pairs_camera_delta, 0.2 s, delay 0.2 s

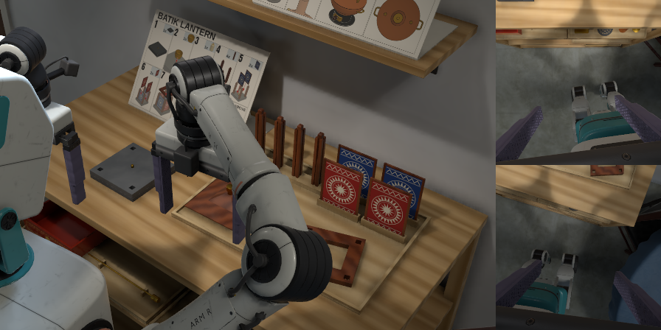R -74 87 1122, -1 79 62, 86 32 -39, 128. L -351 30 1223, -1 79 62, 86 32 -39, 128. Base. Camera 1991, 1 -79 -61

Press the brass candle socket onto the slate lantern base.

R: position x=+0 y=-1 z=+2 rotation rx=-0.1 ry=+0.0 rz=+0.0 | L: position x=+0 y=-1 z=+1 rotation rx=-0.1 ry=+0.0 rz=+0.0 | base forward=+30 left=+2 turn_left=+7.5
